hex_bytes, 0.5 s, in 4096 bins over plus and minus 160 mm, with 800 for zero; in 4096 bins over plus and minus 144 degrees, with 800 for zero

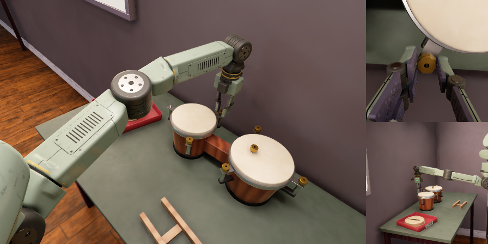R 186 521 651, 0 100 0, -77 0 63, 23. Base. Camera 697, 4 68 74, 100 -7 0

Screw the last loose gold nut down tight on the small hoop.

7FA7FC7E78027FA804ADC800800800
